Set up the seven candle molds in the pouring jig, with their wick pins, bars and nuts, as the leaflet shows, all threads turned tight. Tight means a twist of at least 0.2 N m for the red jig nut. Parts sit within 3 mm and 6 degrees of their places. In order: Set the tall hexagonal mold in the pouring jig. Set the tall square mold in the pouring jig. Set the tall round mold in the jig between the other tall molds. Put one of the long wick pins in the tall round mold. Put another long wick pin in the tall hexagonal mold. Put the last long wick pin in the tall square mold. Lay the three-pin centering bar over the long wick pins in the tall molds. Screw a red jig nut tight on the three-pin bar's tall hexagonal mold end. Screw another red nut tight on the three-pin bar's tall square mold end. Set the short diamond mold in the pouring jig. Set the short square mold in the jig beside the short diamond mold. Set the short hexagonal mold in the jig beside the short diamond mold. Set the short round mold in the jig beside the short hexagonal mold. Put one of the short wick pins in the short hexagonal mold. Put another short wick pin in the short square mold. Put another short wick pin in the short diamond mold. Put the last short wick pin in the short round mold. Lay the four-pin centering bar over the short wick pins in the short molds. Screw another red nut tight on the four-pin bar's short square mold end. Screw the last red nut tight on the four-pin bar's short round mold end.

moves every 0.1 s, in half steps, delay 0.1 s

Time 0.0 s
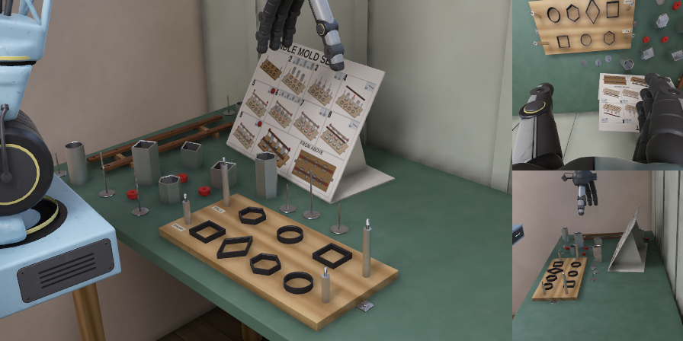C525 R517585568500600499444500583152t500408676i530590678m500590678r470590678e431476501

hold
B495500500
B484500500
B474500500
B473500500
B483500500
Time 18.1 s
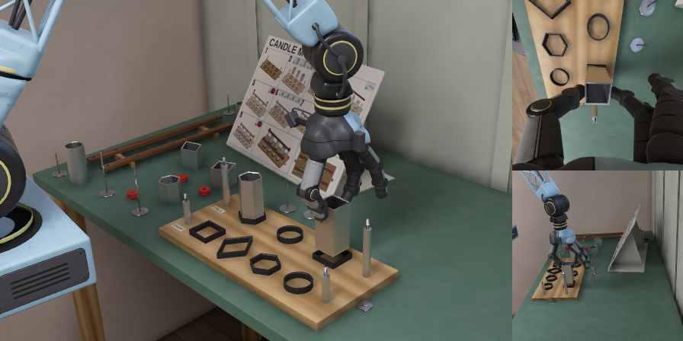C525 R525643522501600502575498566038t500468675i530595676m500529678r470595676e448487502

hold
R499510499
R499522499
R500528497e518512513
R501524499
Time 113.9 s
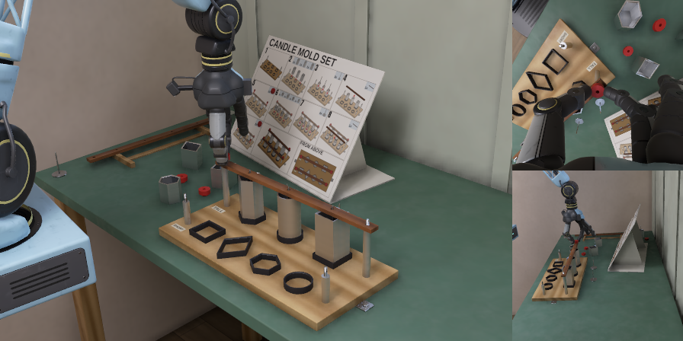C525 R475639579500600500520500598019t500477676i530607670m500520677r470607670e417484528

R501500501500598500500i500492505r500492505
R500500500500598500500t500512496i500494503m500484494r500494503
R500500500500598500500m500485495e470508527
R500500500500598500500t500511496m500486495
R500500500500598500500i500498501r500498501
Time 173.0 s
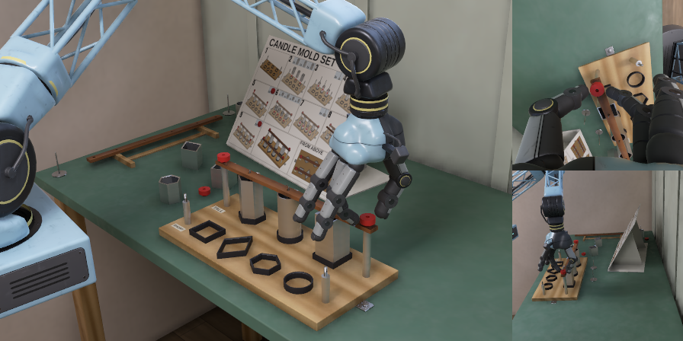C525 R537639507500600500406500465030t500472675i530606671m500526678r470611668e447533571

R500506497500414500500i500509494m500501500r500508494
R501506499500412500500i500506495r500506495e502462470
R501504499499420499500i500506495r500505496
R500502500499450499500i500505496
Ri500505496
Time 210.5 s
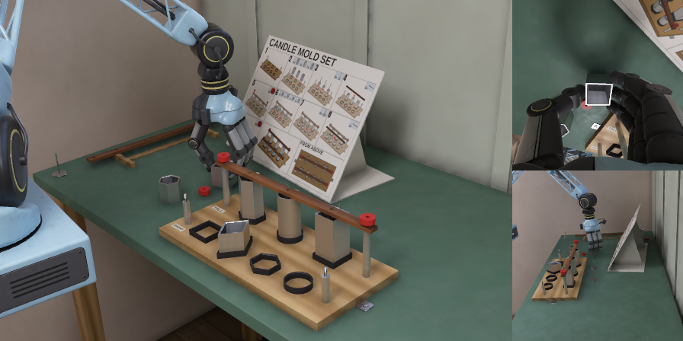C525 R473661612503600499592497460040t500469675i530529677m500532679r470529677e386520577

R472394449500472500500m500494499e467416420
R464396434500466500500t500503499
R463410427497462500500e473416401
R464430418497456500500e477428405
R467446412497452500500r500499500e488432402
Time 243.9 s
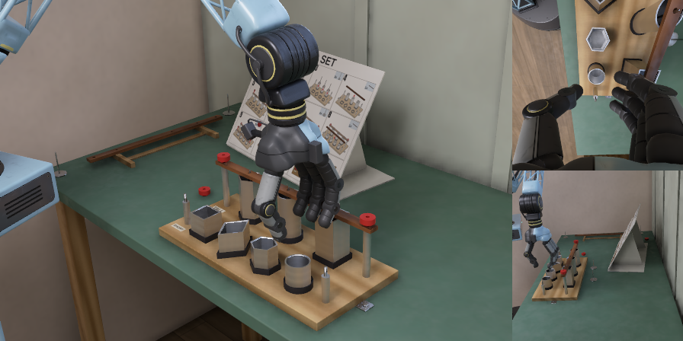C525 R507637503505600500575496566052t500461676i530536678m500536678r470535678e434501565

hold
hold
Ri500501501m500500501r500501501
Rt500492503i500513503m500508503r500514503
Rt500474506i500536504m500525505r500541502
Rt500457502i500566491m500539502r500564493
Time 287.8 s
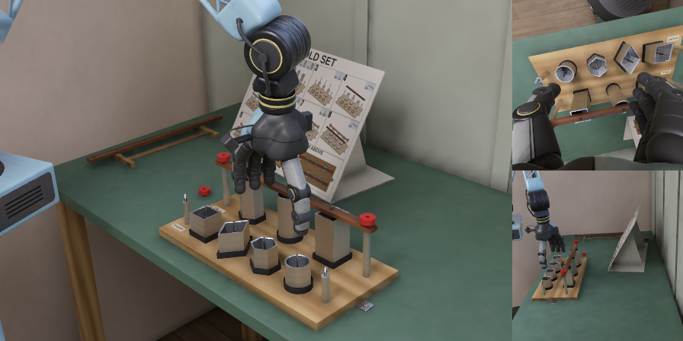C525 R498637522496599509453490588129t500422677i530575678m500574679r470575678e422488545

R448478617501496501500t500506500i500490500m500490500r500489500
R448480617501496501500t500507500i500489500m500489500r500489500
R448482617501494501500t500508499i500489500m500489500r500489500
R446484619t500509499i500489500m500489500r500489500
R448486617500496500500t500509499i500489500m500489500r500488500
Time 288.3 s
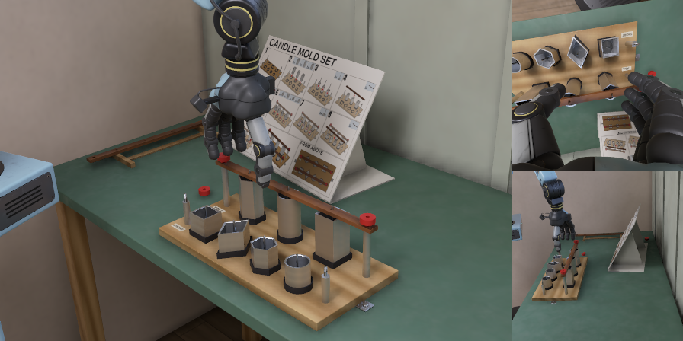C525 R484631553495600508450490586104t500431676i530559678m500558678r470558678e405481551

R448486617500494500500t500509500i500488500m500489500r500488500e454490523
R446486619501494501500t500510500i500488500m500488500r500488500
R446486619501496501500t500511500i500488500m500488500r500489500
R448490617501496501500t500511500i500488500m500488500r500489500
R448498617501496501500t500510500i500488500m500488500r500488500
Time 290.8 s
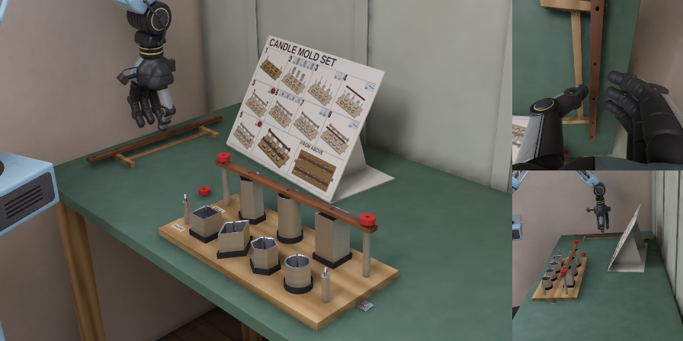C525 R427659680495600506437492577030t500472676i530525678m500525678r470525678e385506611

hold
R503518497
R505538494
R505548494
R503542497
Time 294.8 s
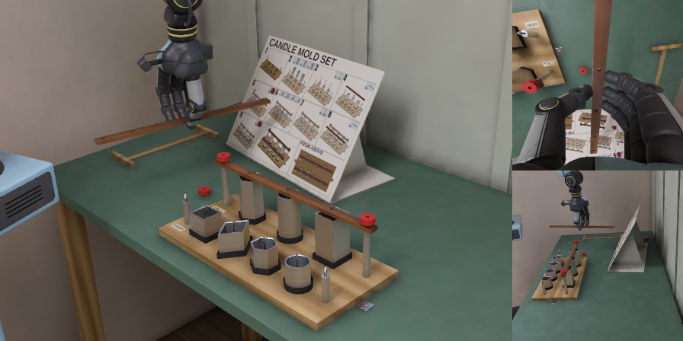C525 R457630604496600508456491589014t500480675i530518678m500518678r470518678e387478561

R547494380497558500500e502494474
R545496382499558499500e502496480
R544502380499558499500
R547508380497558500500
R547514380499556501500
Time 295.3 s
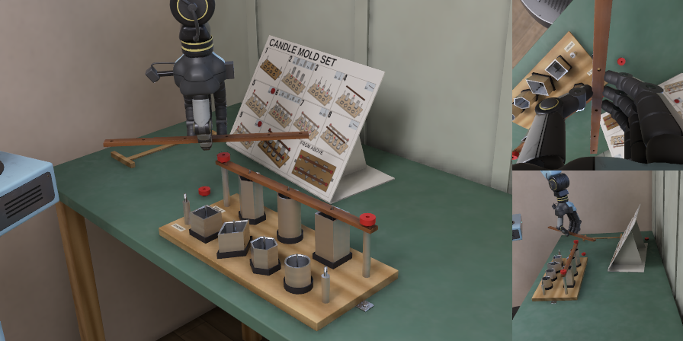C525 R468629573501600509507491599014t500480675i530518678m500518678r470518678e389476554

R545520382497556500500
R544530386499556499500
R543544390499554499500
R540558399499548499500
R535564408499542499500
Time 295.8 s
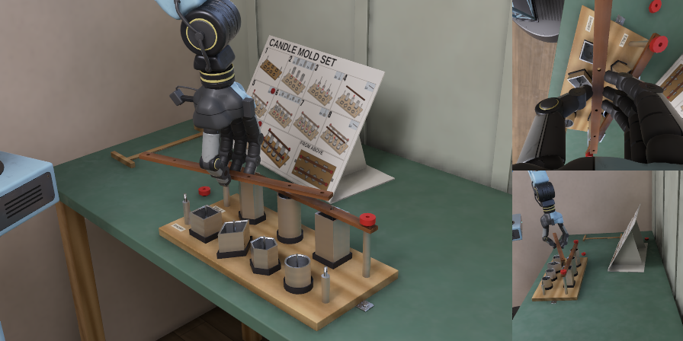C525 R480636542504600508555491583014t500480675i530518678m500518678r470518678e402480554

R526556429499534499500e574536511
R517540451499524499500
R510522477499512499500
hold
hold
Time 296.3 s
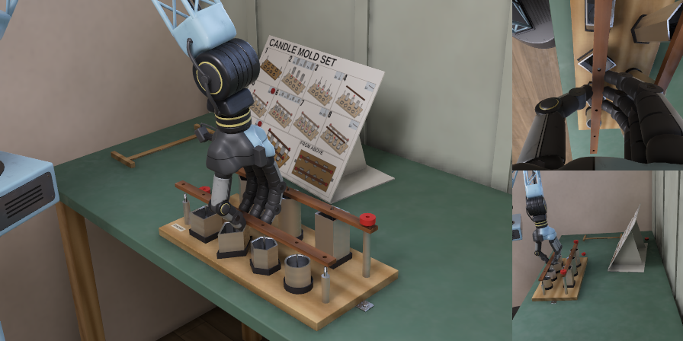C525 R486648525506600506575491566014t500480675i530518678m500518678r470518678e419488556

hold
hold
hold
R499508501
R499516501
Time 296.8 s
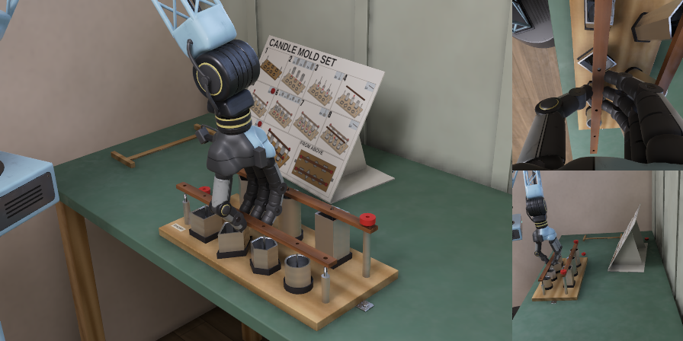C525 R487648525507600506575491566014t500480675i530518678m500518678r470518678e419488556

R499522501
R500520500500498500500
R500514500
hold
hold
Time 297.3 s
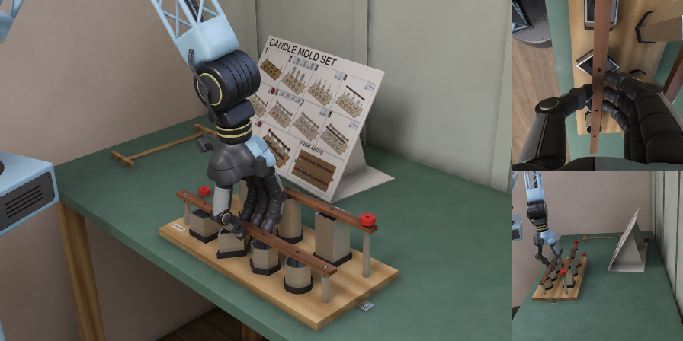C525 R486653526506600506574491566014t500480675i530518678m500518678r470518678e422490555

hold
hold
Rt500515494i500492498m500491497r500492497
R500500500500502500500t500505498i500497499m500497499r500497499
Rt500499500i500501500m500501500r500501500
R500500500500500500500
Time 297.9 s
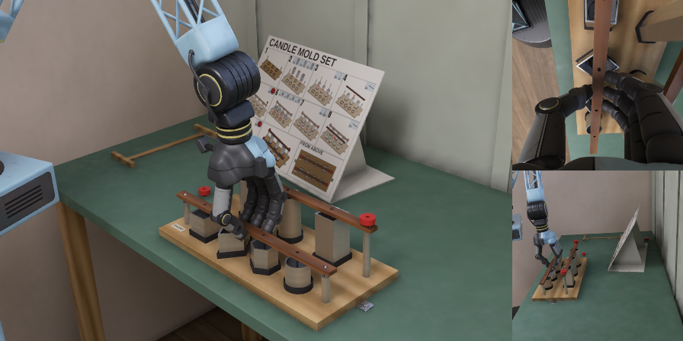C525 R486653526507600506575491566015t500480675i530518678m500518678r470518678e423490555

Ri500501500m500501500r500501500
Rt500499500i500501500m500501500r500501500
Rt500497500i500503500m500503500r500503500
Rt500496500i500504500m500504500r500504500
Ri500503500
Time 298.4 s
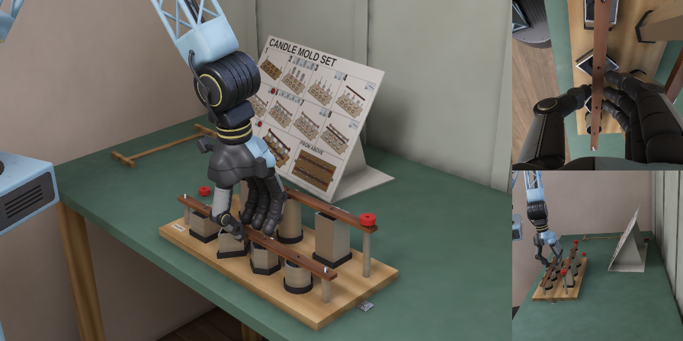C525 R486653526507600506575491566021t500477676i530521678m500521678r470521678e423490555

hold
hold
hold
R500486500
R500470500
R500452500
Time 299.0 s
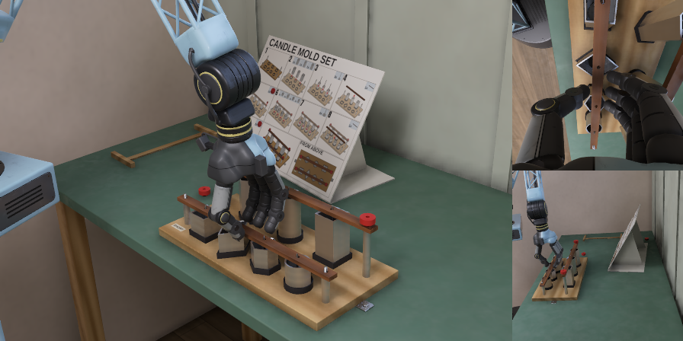C525 R487651526507600506575491566026t500474676i530524678m500524678r470524678e422490555

R500442500
R500442500
R500452500
R500472500
hold
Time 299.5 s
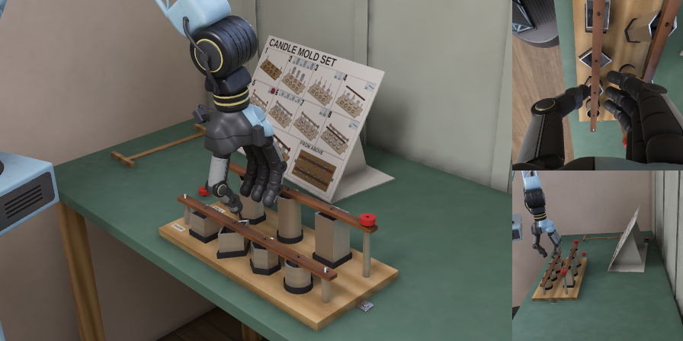C525 R486638526507600506575491566027t500474676i530524678m500524678r470524678e411484554

hold
hold
Rt500496502i500506502m500504501r500506502
Rt500481506i500523504m500519505r500523504
Rt500456506i500557502m500542505r500557502
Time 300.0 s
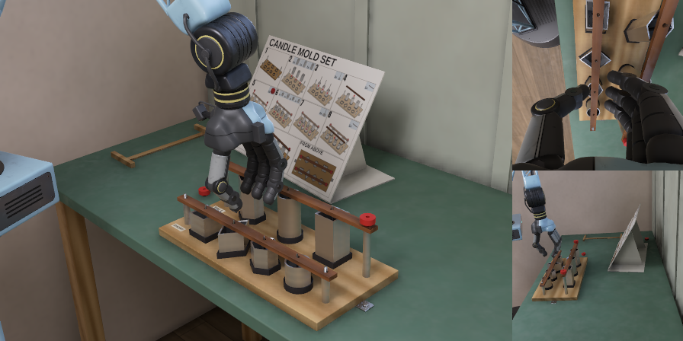C525 R486638526507600506575491566031t500472677i530527679m500526679r470527679e410483554

Rt500443500i500578488m500556499r500578488
Rt500452495i500568480r500568480
Rt500472494m500527494r500539482
Rt500485495i500516490r500516490
Rt500491497i500513490m500506498r500512490
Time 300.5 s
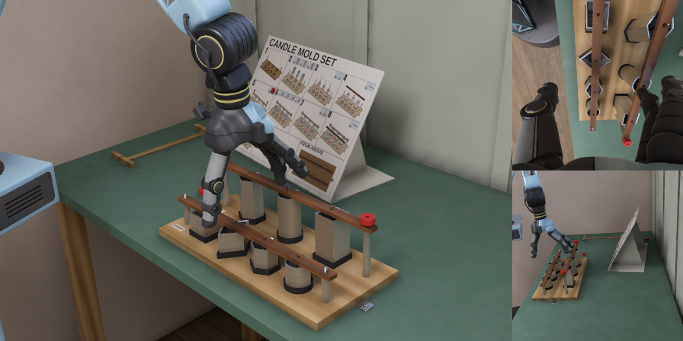C525 R486638526507600506575491566151t500413678i530614665m500587679r470614665e410483554

Rt500496498
R496494513500502500500t500502499m500497500
R489484536499504501500t500507500m500493500
R478478566499508501500t500509500m500490500
R468478598497510503500t500510499m500490499e442478496
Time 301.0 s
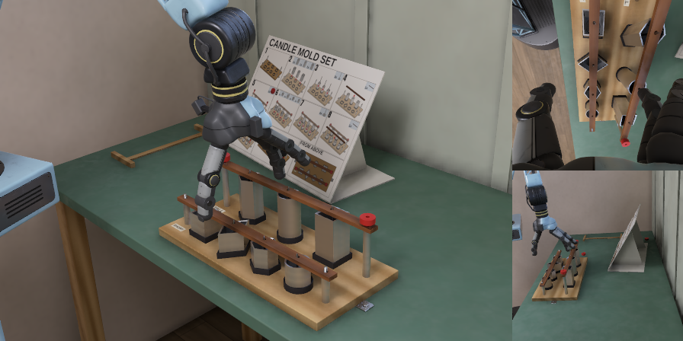C525 R485635531506600505576492564148t500413677i530625657m500584679r470624657e407483555

R462480619497512503500t500510499m500490499e441476476
R459480625499514504500t500508500m500490500e450478471
R458482627499514504500t500507500m500490500e460484488
R459482625499512504500t500506500m500489500e466492507
R459490625499512504500t500507499m500489500
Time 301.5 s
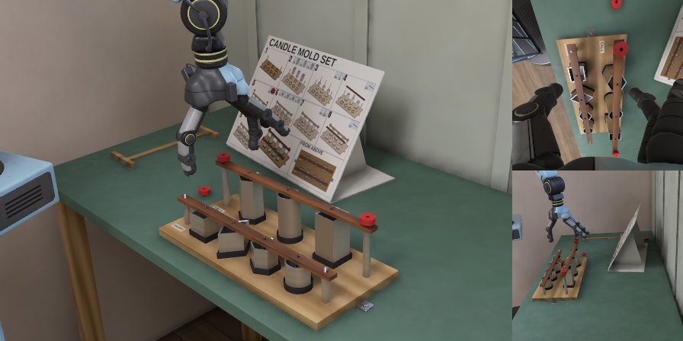C525 R475630562504600502583496555119t500426676i530625657m500568678r470624657e394477552

R459506625499512504500t500507499m500489500
R463536615500512506500t500508499m500489500
R471574595502510504500t500508500m500489500
R477602573501508501500t500509500m500488500
R480614560501506501500t500509500m500488500
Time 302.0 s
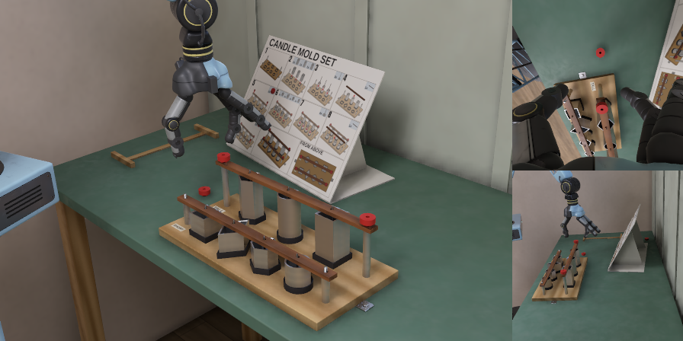C525 R466640590501600500589499546092t500436676i530625657m500551678r470624657e392481566

R483604552501506501500t500510500m500488500
R489582539501504501500t500510500m500489500
R493552523t500509500m500489500
R496522507503502500500t500510500m500489500
Rt500510500m500495500
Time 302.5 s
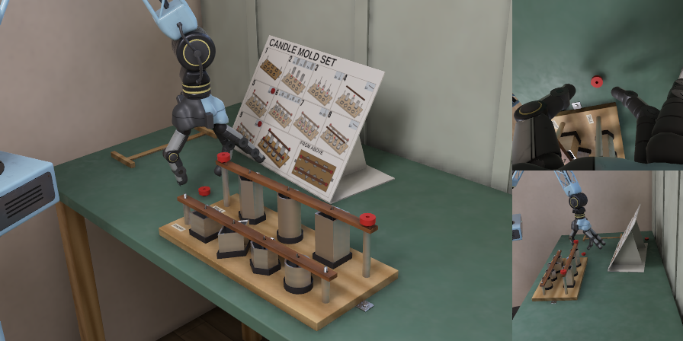C525 R462661601500600499590501543061t500449676i530625657m500533678r470624657e404492584

Rt500511500m500496500
Rt500512500
Rt500512500m500498500
Rt500501500
Rt500505499i500498502m500490498r500497503
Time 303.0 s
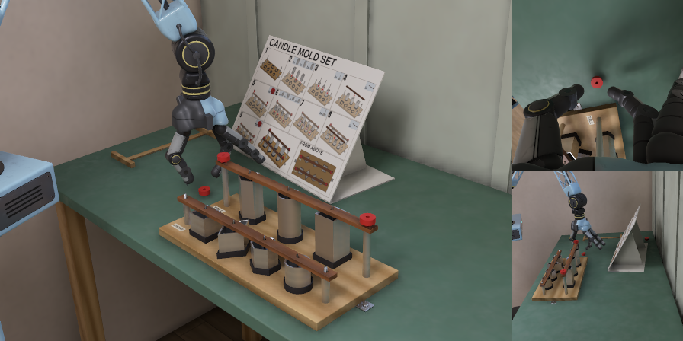C525 R462661601500600500591500542040t500465676i530625657m500528678r470624657e405492583

Rt500502500i500499500m500499500r500501500
Rt500505500
Rt500504500i500501499m500504501r500501499
Rt500504499i500503497m500495499r500499501
R500506500t500501500i500505496m500501500r500499500
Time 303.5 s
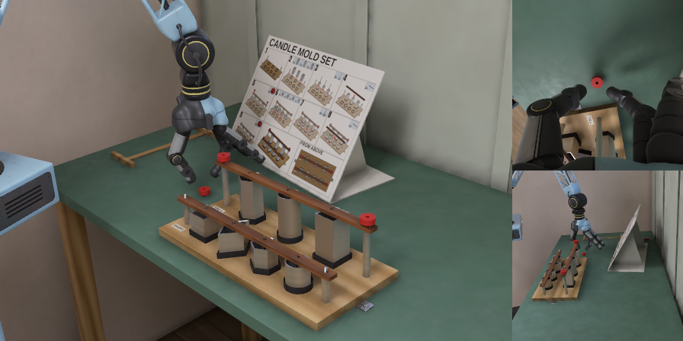C525 R462661601500600500591500542034t500469676i530620661m500526678r470625657e405492583

R500522500t500501500i500505496r500500499
R499540501r500501499
R499548501
R497542500i500501499
R499524499
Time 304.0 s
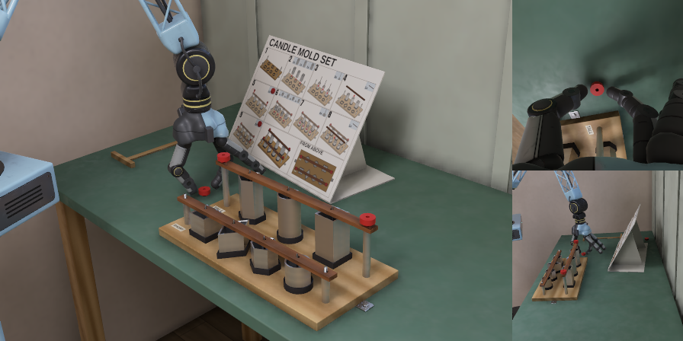C525 R462669601500600500591500542033t500470675i530625657m500526678r470625656e410496586

hold
Rm500499500
Rt500502500i500497502m500495499r500497503
Rt500505499i500493506m500490498r500493506
R500502500t500506499i500493506r500493506
R503498500t500499501i500503497m500505501r500502498
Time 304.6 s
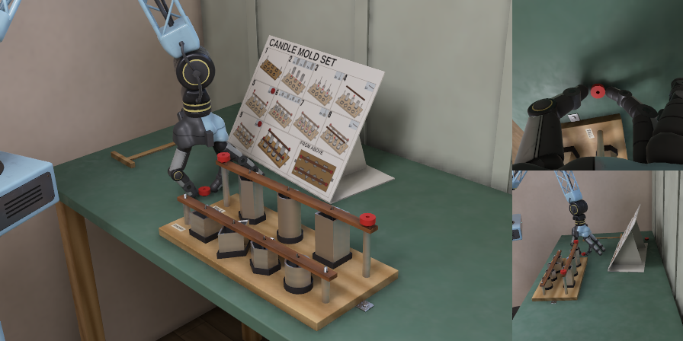C525 R461670601499600500591501542028t500472675i530622659m500523677r470622659e412498587

Rt500497502
Rm500509502
Rm500503501
hold
hold
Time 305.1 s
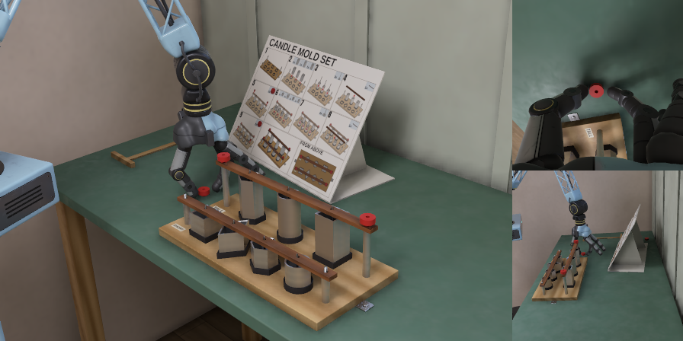C525 R462670601500600500591500542033t500471676i530625656m500528678r470624657e411497587

R500500500t500503500m500497500
Rt500505500m500495500
Rt500505500m500495500
Rt500505500m500495500
Rt500505500m500495500
Rt500504499i500499502m500495499r500499501
Rt500507497i500497503m500490496r500494505
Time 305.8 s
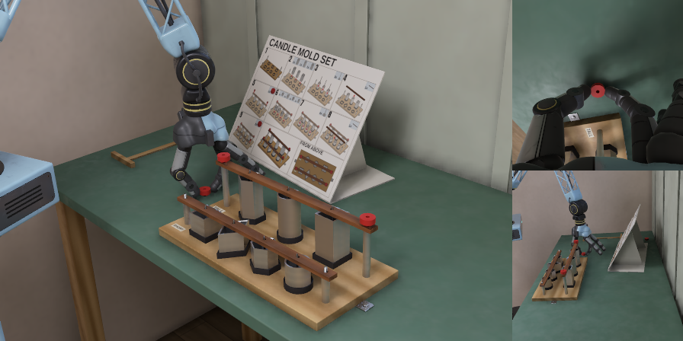C525 R462670601500600500591500542023t500476676i530625656m500522678r470624657e411497587

Rt500509496i500493506m500485494r500493506
Ri500493506r500492506
Rt500509497i500492506m500485495r500492506
Ri500492506r500492506
Ri500492506r500492505
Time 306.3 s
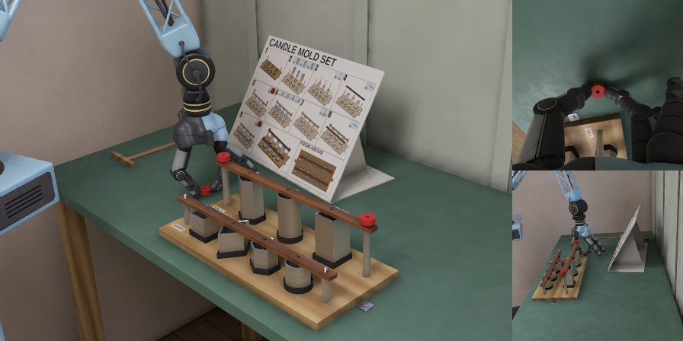C525 R462670601500600500591500542020t500478675i530617663m500521678r470615664e411497587

Ri500492505r500492505
R500488497t500513496i500492505m500479492r500492505
R498466496500504500500t500514495i500492505m500478491r500492505
R496440486500512500500i500492505m500478491r500492504
R494418471500522500500i500493504r500494503
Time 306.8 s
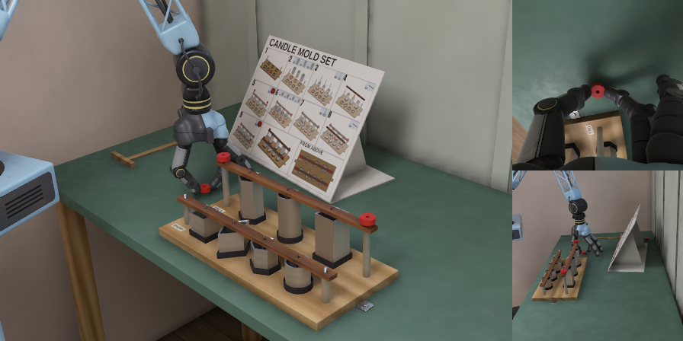C525 R462667601500600500591500541019t500478675i530605671m500520678r470603672e409496585

R492404458500530500500
R492398452499534501500t500513495m500479491r500496502
R490402445499538501500
R491412438499546501500
R488436427499554501500
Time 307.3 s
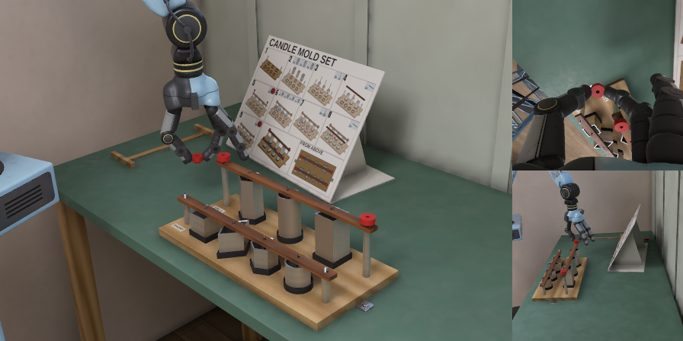C525 R460643590500600501599499515019t500478675i530598675m500520678r470596676e391482570

R485468416499562501500
R486500411497564503500
R487526413497562503500
R491538430497552500500
R492538452497536500500
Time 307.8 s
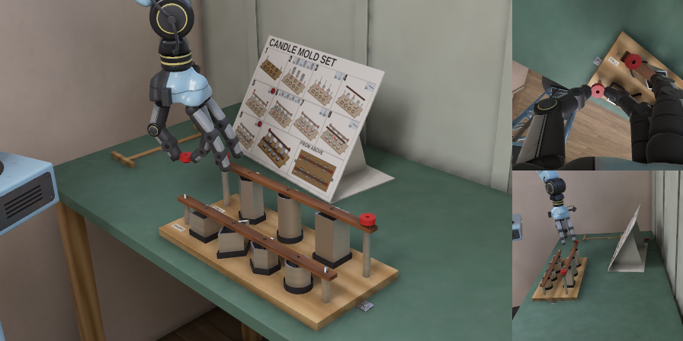C525 R456637569500600501593501462019t500478675i530598675m500520678r470595676e385477559

R496528472497520500500
R498514487
hold
hold
hold
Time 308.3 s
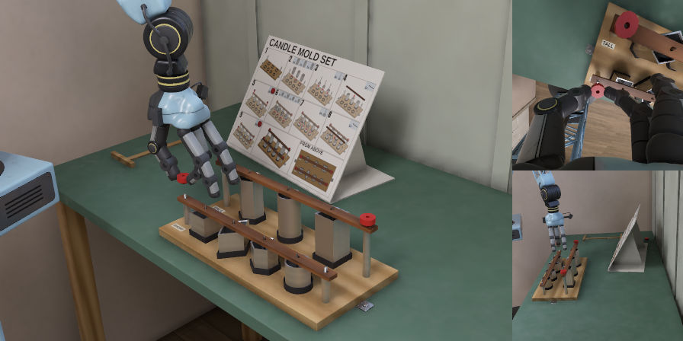C525 R455642562500600500584500446019t500478675i530598675m500520678r470595676e388478562

R500514500
R500528497
R501534499
R501530499
R499518499
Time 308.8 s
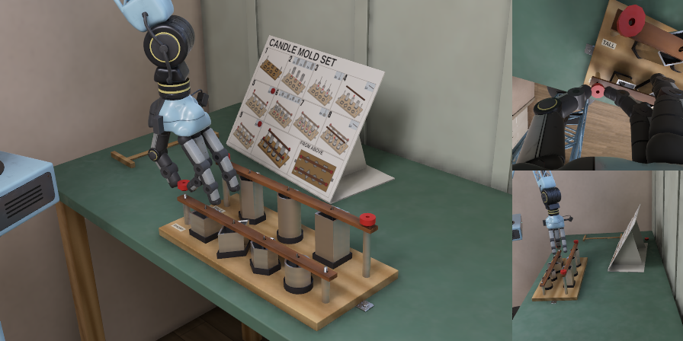C525 R455647562499600499585500447019t500478675i530598675m500520678r470595677e393481565

hold
hold
hold
R500506500
R500510500
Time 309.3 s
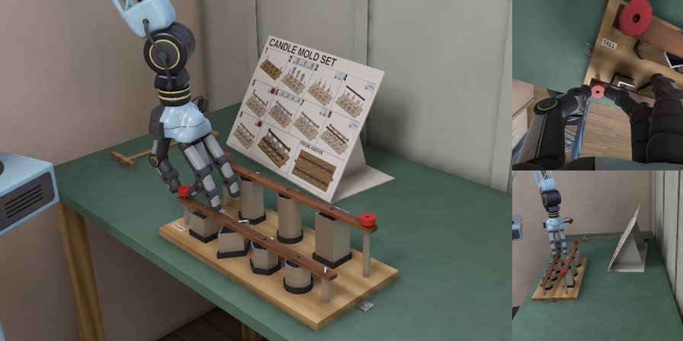C525 R455649561500600499585500447019t500478675i530598675m500520678r470595677e395481566

hold
hold
R500504500500544500500t500515495i500499500m500478492e495508523
R500504500500588500500t500514495m500480492
R499502501500608500500t500513495i500498500m500481493
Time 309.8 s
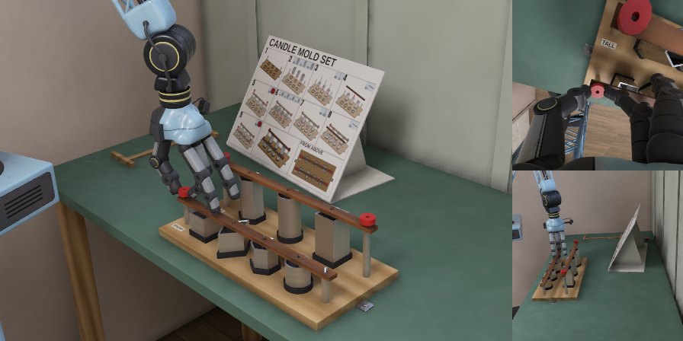C525 R455650561500600500578500438019t500477675i530598675m500520677r470595677e395482568

R499502501501610501500t500513496i500497501m500482494
R499502501501610501500t500512496e484520559
R499502501500608500500m500483494
R500504500500606500500
R500504500500606500500t500511496m500484494
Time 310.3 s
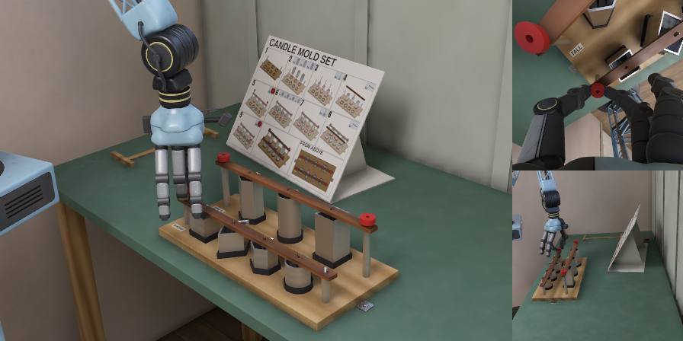C525 R455650562500600500492500400019t500478675i530595676m500520677r470595677e391487582

R500502500500606500500t500510497
R500502500500604500500m500485495
R500502500500602500500
R500502500500600500500e484546572
R500502500500598500500
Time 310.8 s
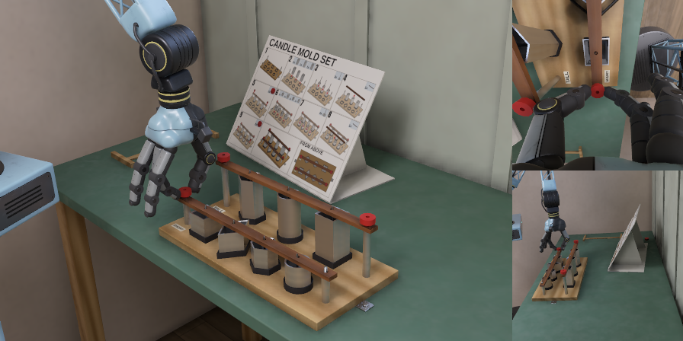C525 R455650562500600500414500448020t500477676i530594676m500520677r470595677e386495597

R500502500500596500500
R500502500501596501500m500486495
R500502500501594501500
R500502500500588500500t500510497m500487496e488552552
R499502501500556500500
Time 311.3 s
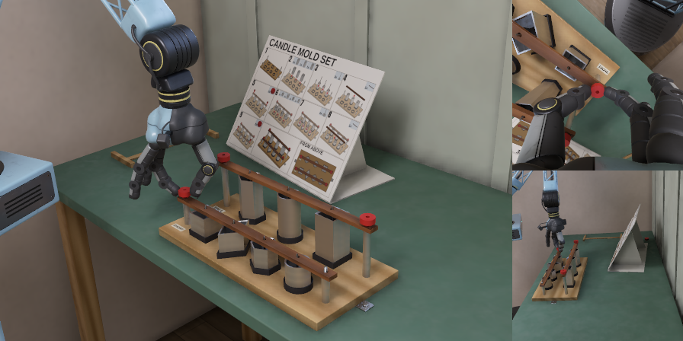C525 R455650562500600500405500533020t500477676i530594676m500520677r470595677e382507613

R499502501500522500500
Rm500488496
hold
Rt500507498m500491497
R500502500500498500500t500502499m500497499
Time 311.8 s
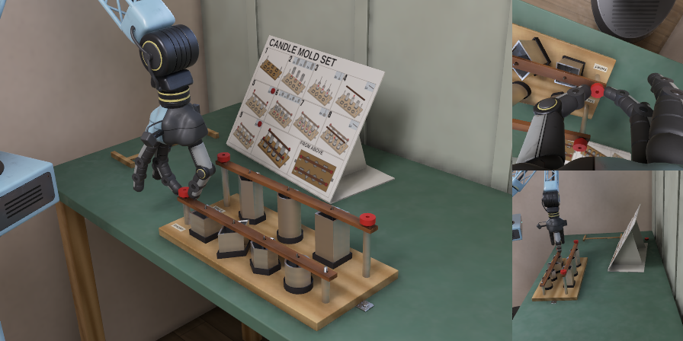C525 R455650562501600500417501555020t500477676i530594676m500520678r470595677e381511618

R500502500500496500500t500499500m500501500
R499500501500494500500
R499500499500488500500t500499500
R499500499500460500500t500499500m500501500
R500500500500426500500t500497500m500503500
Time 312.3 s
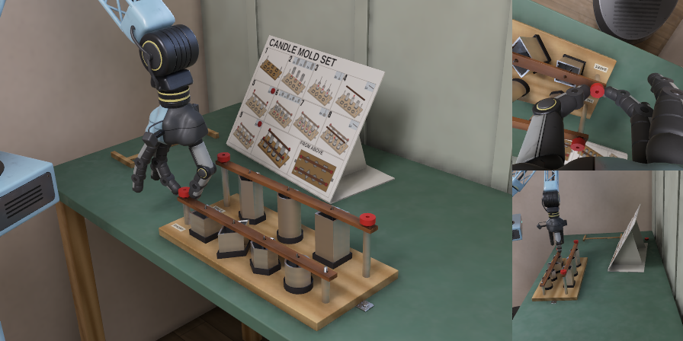C525 R455650562501600500414501551023t500475676i530594676m500522678r470595677e381510617

R500498500500410500500t500495500i500510495m500505500r500510495
R500498500500406500500i500519489r500517491
R500498500500406500500i500520488r500519489
R501500499499404499500t500500499i500519487r500516489
R501500499499404499500i500513491r500512491
